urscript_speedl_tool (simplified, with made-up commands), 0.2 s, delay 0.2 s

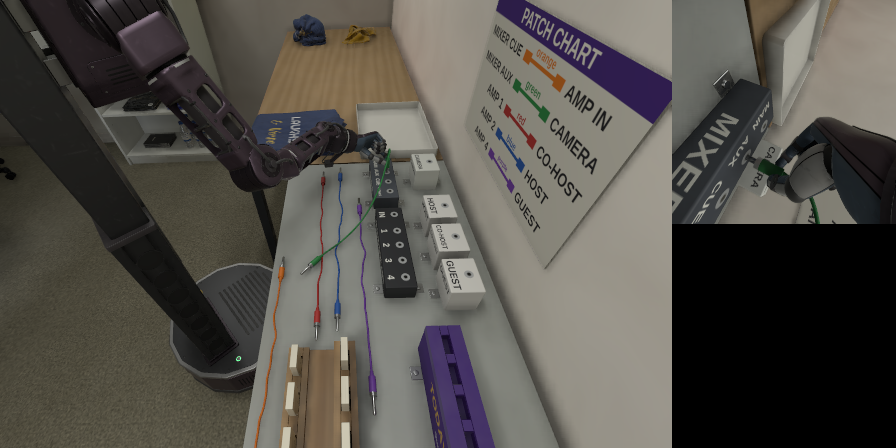R 124 541 770, 80 46 -39, 42 3 91, 4, tips 13 26 104, 13 48 105, 5 38 52, -9 36 47, -18 35 43. Base. Camera 630, -3 72 69, 100 4 0

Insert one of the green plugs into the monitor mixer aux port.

speedl(in_tool([0.002, 0.002, 0.005, 0.00, 0.00, 0.00]), a=5)
rq_move(255)
set_thumb([0.008, 0.022, -0.011])
set_index([0.006, -0.025, -0.015])
set_middle([0.000, 0.000, 0.000])
set_ring([0.000, 0.000, 0.000])
set_little([0.000, 0.000, 0.000])
set_base([0.000, 0.000, 0.00])
